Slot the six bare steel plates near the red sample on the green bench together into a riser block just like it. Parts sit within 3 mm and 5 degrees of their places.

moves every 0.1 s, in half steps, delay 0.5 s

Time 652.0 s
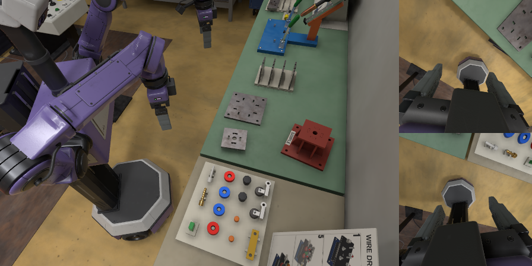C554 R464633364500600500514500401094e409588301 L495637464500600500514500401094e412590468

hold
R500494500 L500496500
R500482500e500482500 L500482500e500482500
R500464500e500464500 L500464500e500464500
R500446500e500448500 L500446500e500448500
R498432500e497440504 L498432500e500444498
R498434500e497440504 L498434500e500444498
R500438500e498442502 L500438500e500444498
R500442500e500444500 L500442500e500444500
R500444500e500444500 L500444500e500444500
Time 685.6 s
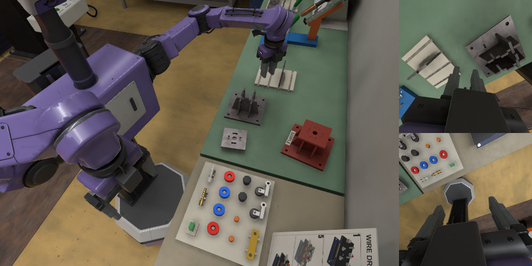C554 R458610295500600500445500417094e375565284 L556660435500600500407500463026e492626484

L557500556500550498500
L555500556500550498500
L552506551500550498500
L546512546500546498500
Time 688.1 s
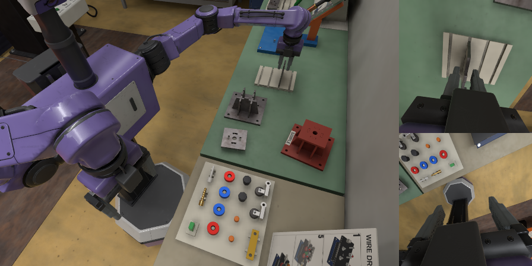C554 R458610295500600500445500417094e375565284 L579673457500600501406500535025e498625479

hold
L500472500500494500500
L498446500500488500500
L495424495500474500500
L489420490500464500500
L482422483500454500500
L477428479500452500500
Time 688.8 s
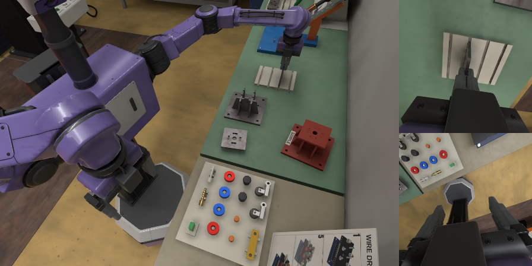C554 R458610294500600500445500417094e375565284 L579673457500600500406500535006e498625479

L467438473500450500500
L460446466500448500500
L453456461500448500500
L447464457500448500500
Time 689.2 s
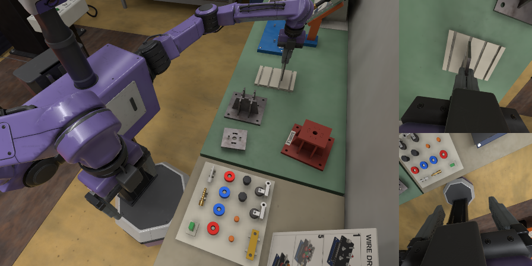C554 R458610295500600500445500417094e375565284 L578663457500600500402500522006e498623478

L445474454500448500500
L444480452500448500500
L442488452500448502500
L440492450500450502500
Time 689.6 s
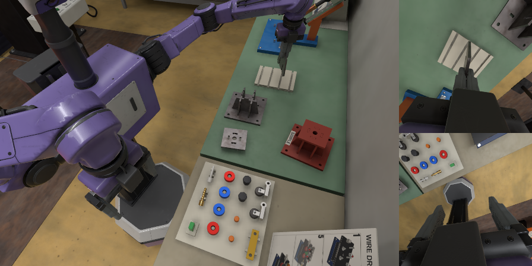C554 R458610295500600500445500417094e375565284 L573654453500600500400500494006e497623479

L440494450500450502500
L440496450500450500500
L440498450498448500500
L440498450498448500500
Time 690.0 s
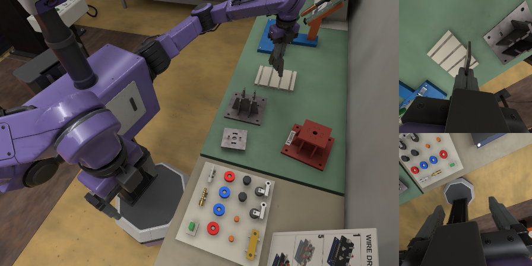C554 R458610295500600500445500417094e375565284 L565650446501600500406501467006e495624481

L440498452498448502500
L440498452500448502500
L440498450500448502500
L442500450500448500500
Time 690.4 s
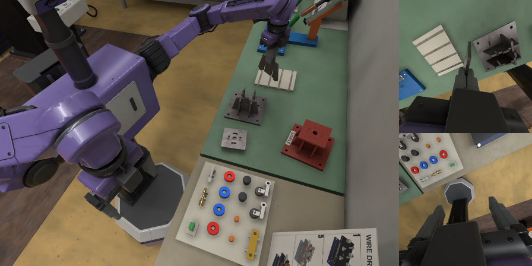C554 R458610295500600500445500417094e375565284 L556649438500600501418501443006e493625483

L444506452500450500500
L451510459500454500500
L463508473500468502500
L480504485
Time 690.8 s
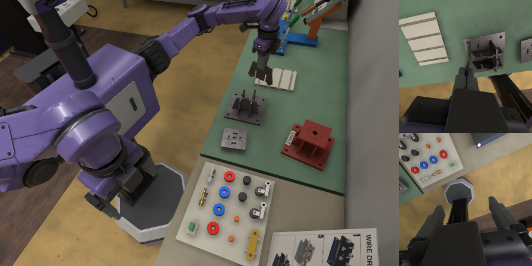C554 R458610295500600500445500417094e375565284 L547649430500600500437500422006e491626484

hold
L496500497500498500500
L498498498
hold
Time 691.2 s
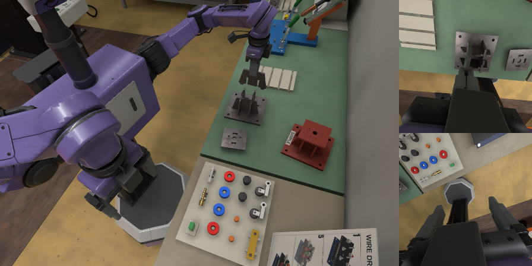C554 R458610294500600500445500417094e375565284 L538650423501600501460501408006e491627485

L500500500
L500512500
L500526500
L498534498
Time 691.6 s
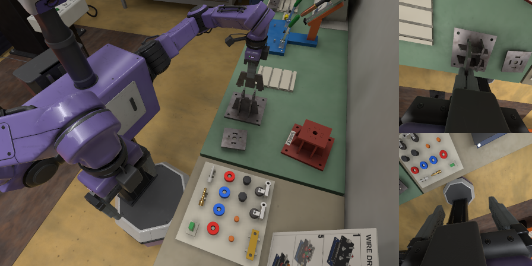C554 R458610295500600500445500417094e375565284 L537651422500600500465500406006e491627485

L498536498
L498538498
L498542500
L500544500
